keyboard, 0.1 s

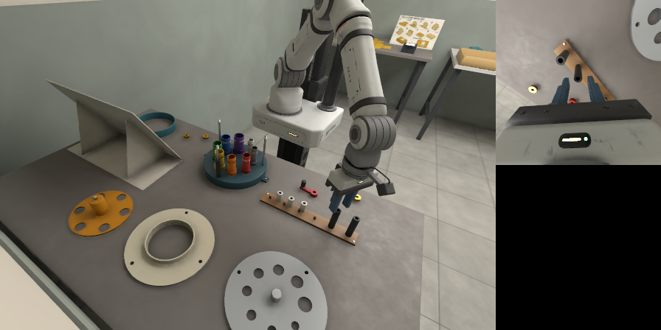R 267 475 428, 0 100 1, -92 0 -39, 35. Base. Camera 578, 3 63 77, 100 -5 0

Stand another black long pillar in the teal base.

> f3
